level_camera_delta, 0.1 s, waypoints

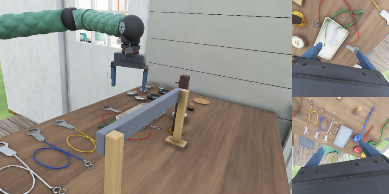R -272 -4 282, 0 100 0, 13 0 -99, 110. L -49 208 705, 0 100 0, -98 0 20, 110. Camera 348, 3 33 94, 100 -9 0

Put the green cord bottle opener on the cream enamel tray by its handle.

done
